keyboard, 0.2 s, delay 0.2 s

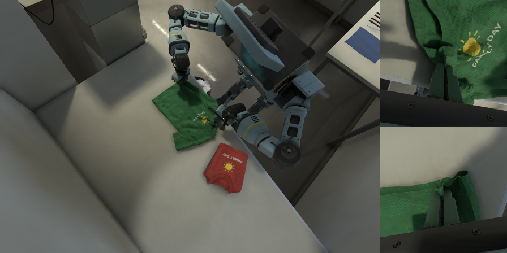R 27 1103 763, -1 100 1, 68 0 74, 4. L 241 1078 513, -28 93 23, -75 -36 56, 3. Base. Camera 1117, 7 92 39, 100 -8 0

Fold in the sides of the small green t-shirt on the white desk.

R> r4 w1 x4 L> r4 s1 j1 x2
